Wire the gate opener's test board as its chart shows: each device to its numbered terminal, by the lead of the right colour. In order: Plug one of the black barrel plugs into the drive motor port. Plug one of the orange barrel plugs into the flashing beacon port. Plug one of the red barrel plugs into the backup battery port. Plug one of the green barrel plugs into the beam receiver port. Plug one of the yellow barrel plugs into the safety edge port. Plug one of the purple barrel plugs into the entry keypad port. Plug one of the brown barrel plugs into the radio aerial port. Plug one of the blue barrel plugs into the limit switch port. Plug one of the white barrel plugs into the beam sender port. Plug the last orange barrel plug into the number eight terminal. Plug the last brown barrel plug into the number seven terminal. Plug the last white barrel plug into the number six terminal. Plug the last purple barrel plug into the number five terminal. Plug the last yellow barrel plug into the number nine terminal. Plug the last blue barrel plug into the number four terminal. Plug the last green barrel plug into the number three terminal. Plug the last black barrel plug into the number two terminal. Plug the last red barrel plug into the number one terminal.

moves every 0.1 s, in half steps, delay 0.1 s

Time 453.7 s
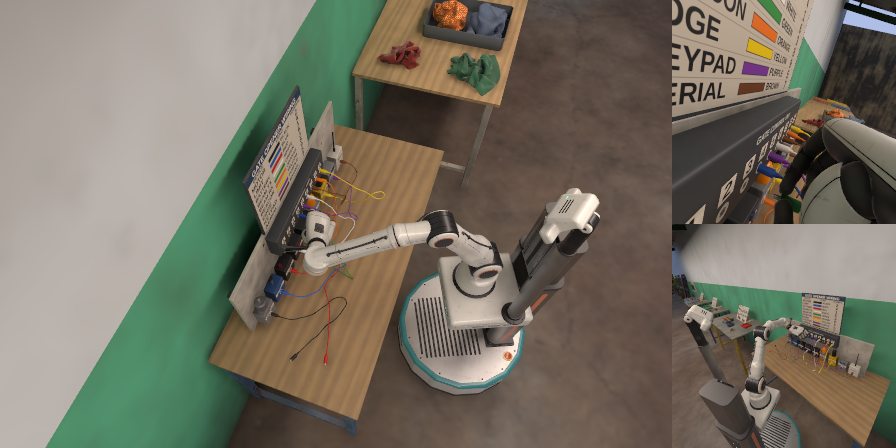C560 R454892468471588538525469591000t523551655i526580657m509562595r486559584l470558577e567825427

R596490470483504525500t500508497i501492496m500501496r500501497l500501497
R595494472475510534500t501509496i502491495r500501497
R593502474468516538500t501510496i502490495m500502498
R595510476463520544500r499501499l500500499
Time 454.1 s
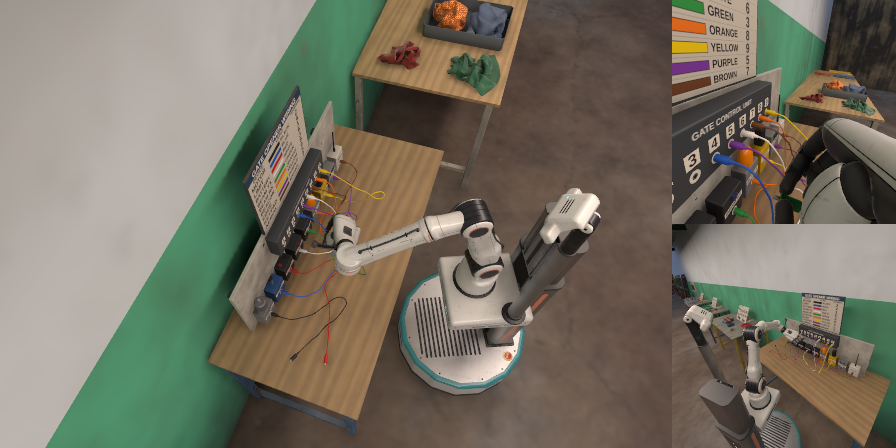C560 R474890460452584527534489593000t522551655i526580657m509563590r486560580l469559573e590814429

R594522480459526543500m500501499
R593536486457530540500
R587560495461532531500
R578584506466532518500
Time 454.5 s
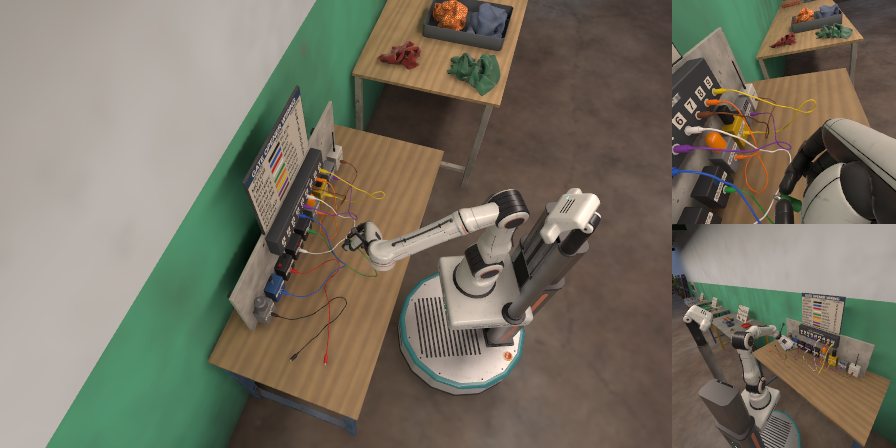C560 R492896455430569516549530582000t522552655i526580657m509564589r485561580l468559572e616809434

R558602518480526496500
R539612528495516476500
R520620533500510467500t500508496i501491495r500501499
R508618532503508466500t500509496i501490495
